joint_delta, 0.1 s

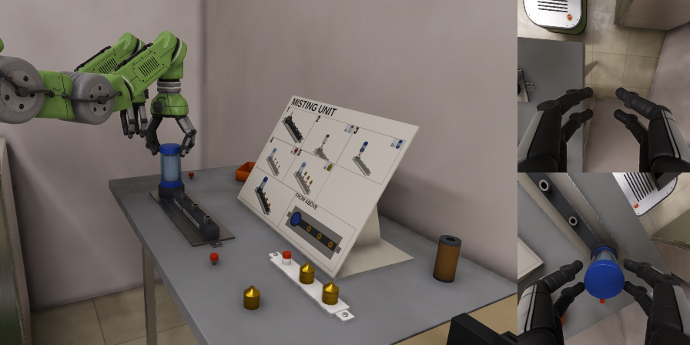R joints -39 36 31 45 61 -149 -44, 519 160 134, 0 0 -100, -81 59 0, 58, tips 19 -37 146, 18 37 146, -18 37 146, -18 -37 146. L joints 30 3 65 50 106 163 -10, 484 432 128, 0 0 -100, -6 100 0, 32, tips 19 24 147, 18 -24 146, -18 -24 146, -18 24 146. Torso joints 732. Base. Camera 203 -899 418, 46 84 -30, 88 -47 4

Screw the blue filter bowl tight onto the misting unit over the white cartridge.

R500513460537521473252501t500500500i500501500m500500500r500499500 L500500500500500500500501i500500500m500499500r500501500 B500500500
